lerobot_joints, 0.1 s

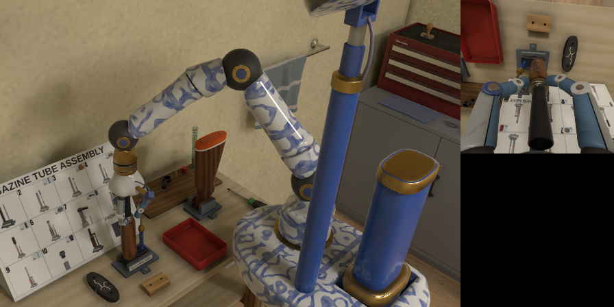R joints -25 33 22 99 -15 51 -10, 414 319 188, 0 0 -100, 44 90 0, 33, tips 0 -24 147, 22 12 147, -21 13 147. Torso joints 569. Base. Camera -488 926 1095, 56 -62 -54, -71 -70 7
{"j1.pos": -25.1, "j2.pos": 32.8, "j3.pos": 22.4, "j4.pos": 98.9, "j5.pos": -15.1, "j6.pos": 51.3, "j7.pos": -10.0, "grip.pos": 23, "thumb_x.pos": 0.0, "thumb_y.pos": -23.6, "thumb_z.pos": 146.5, "index_x.pos": 22.5, "index_y.pos": 11.7, "index_z.pos": 146.8, "middle_x.pos": -21.1, "middle_y.pos": 12.8, "middle_z.pos": 146.8, "t1.pos": 568.8, "forward.pos": 0.0, "left.pos": 0.0, "turn_left.pos": 0.0}

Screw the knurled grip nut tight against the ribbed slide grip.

{"j1.pos": -26.9, "j2.pos": 32.4, "j3.pos": 19.9, "j4.pos": 99.0, "j5.pos": -13.3, "j6.pos": 51.0, "j7.pos": -1.4, "grip.pos": 20, "thumb_x.pos": 0.0, "thumb_y.pos": -22.6, "thumb_z.pos": 145.5, "index_x.pos": 19.5, "index_y.pos": 11.0, "index_z.pos": 146.8, "middle_x.pos": -18.5, "middle_y.pos": 10.9, "middle_z.pos": 146.2, "t1.pos": 568.8, "forward.pos": -0.1, "left.pos": 0.1, "turn_left.pos": 0.0}
